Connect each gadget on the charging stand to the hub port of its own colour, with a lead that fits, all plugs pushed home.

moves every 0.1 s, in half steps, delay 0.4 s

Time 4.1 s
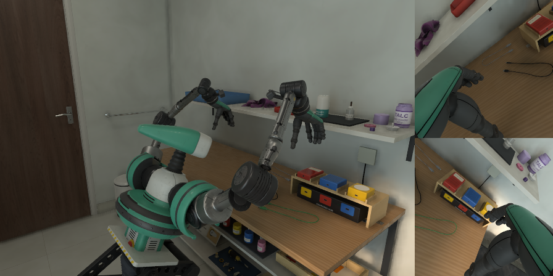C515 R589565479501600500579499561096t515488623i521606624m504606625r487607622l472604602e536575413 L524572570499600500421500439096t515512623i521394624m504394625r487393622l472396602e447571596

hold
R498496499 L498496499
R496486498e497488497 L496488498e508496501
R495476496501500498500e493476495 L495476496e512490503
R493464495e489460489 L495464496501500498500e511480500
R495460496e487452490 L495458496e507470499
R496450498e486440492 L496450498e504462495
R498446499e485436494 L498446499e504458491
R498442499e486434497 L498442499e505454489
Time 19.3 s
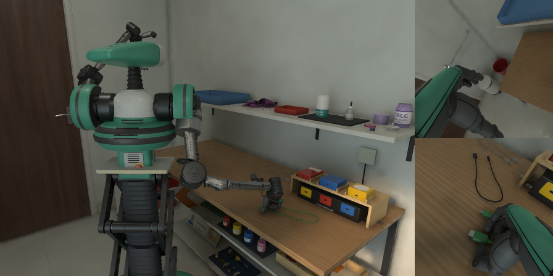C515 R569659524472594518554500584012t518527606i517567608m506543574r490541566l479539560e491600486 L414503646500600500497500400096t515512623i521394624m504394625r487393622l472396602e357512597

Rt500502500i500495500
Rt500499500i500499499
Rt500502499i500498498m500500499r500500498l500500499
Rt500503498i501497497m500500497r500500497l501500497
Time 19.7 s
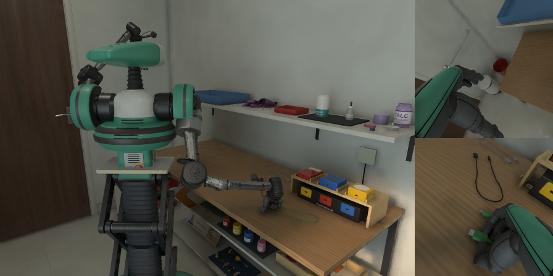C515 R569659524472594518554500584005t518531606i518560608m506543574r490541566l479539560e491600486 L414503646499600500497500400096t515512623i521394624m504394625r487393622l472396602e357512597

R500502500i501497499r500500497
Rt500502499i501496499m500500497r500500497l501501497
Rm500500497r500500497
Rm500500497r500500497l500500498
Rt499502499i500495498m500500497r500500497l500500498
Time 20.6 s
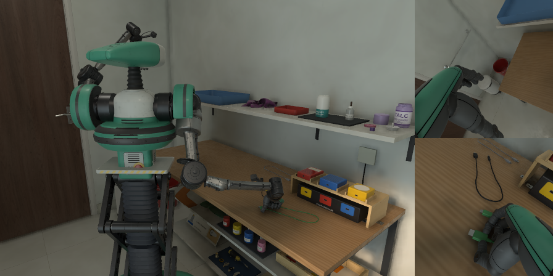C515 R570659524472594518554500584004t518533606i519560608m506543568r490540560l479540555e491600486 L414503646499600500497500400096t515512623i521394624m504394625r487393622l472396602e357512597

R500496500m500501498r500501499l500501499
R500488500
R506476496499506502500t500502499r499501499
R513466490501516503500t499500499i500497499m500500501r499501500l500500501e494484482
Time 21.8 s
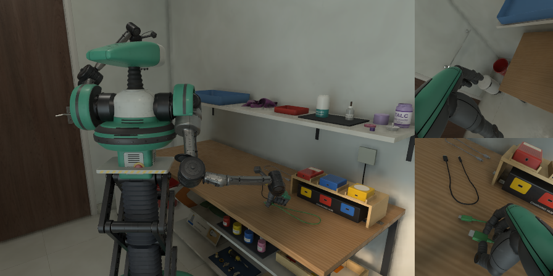C515 R579650518479594527580500560005t517532606i518560608m506544567r490541559l479541554e490590475 L414503646499600500497500400096t515512623i521394624m504394625r487393622l472396602e357512597

R568496461498562499500m500500498l500501498
R570496462498562499500m500500498r500501498
R570498462498562499500i501495497m500501498r500501498l500501498
R571500464498562499500m500501498e534532533
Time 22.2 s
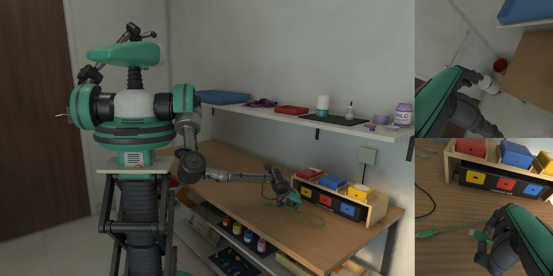C515 R592647510492594534598501521004t518533606i518560608m506544566r490541559l479540554e491588473 L414503646499600500497500400096t515512623i521394624m504394625r487393622l472396602e357512597

R573504465498562499500e541534543
R574504468498564499500e551536554
R575506470498564499500
R573508474498562499500
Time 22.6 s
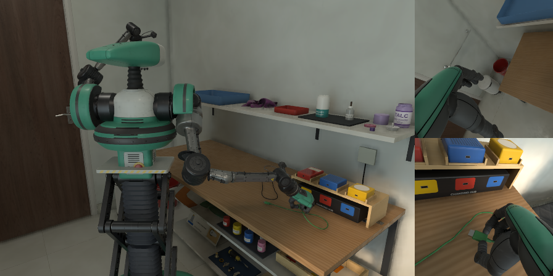C515 R608647501509594534597501474004t518533606i518560608m506545564r490543556l478542551e496592478 L414503646500600500497500400096t515512623i521394624m504394625r487393622l472396602e357512597

R569510481497558501500
R561510488497550501500
R546508498497534501500
R531508504497520501500
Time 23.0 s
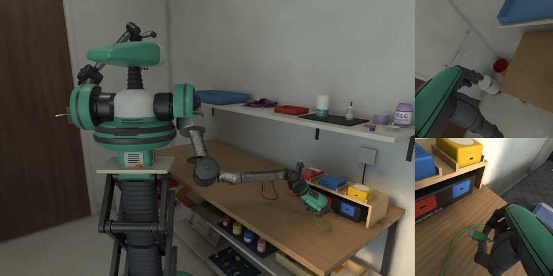C515 R621648495521593529580500440005t518533606i518560608m506545563r490543556l478542551e508598489 L414503646499600500497500400096t515512623i521394624m504394625r487393622l472396602e357512597

R515506506t500502499
R506502502t499500499i500497498m500499501r500500501l501500501
R500500500500500500500m500499503r500499502l501499502
Rm500499504r500499503l501499503
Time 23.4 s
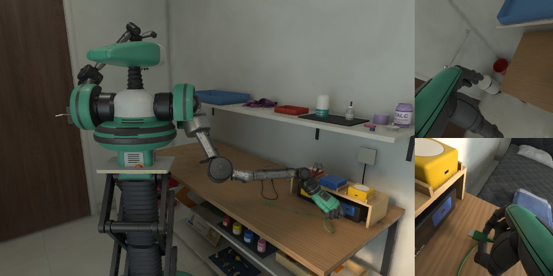C515 R633649493528594521560501420005t518533606i518560608m506545563r490543556l478542551e519599498 L415503646499600500497500400096t515512623i521394624m504394625r487393622l472396602e357512597

Rt500501500
R506498502
R517498507501502498500
R530496512502502496500
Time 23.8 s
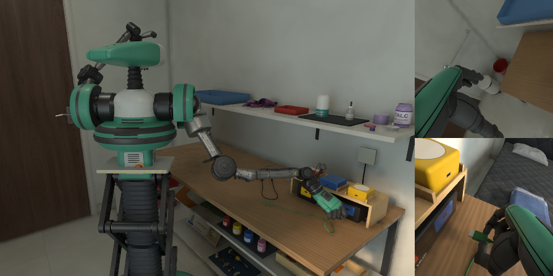C515 R634650493528594520558500418005t517532606i518559608m506544566r490542558l479541553e520599499 L414503646499600500497500400096t515512623i521394624m504394625r487393622l472396602e357512597

R537498515504504495500
R541496517
R536498517502502496500
R529498514
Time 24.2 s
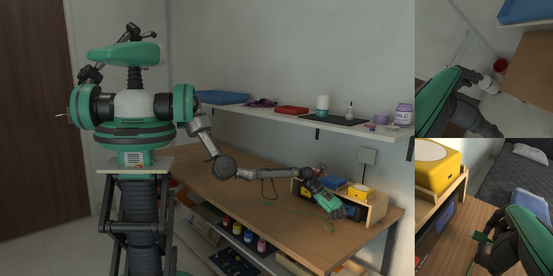C515 R636650494529593521557500418004t517532606i518560608m506544567r490542559l479541554e523598501 L414503646499600500497500400096t515512623i521394624m504394625r487393622l472396602e357512597

R520498510501502498500
R516498509
R511498509
R507500505
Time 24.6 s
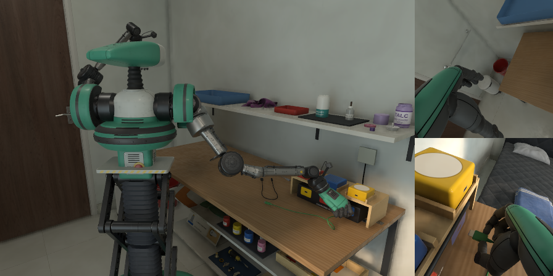C515 R644649498532592522556500417004t518532606i518560608m506544567r490542559l479541554e529595505 L415503646499600500497500400096t515512623i521394624m504394625r487393622l472396602e357512597

R505500504
hold
R503498503
R506498502
